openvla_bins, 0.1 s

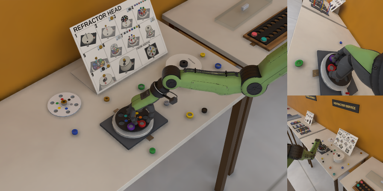R -7 92 1650, -1 71 70, -99 7 -8, 32, tips 17 22 125, 24 70 125, 6 69 126, -11 43 55. Base. Camera 1286, 1 -71 -70

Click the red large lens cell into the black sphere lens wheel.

128 128 128 128 128 128 55 128 128 128 128 128 128 128 128 128 128 128 128 128 128 128
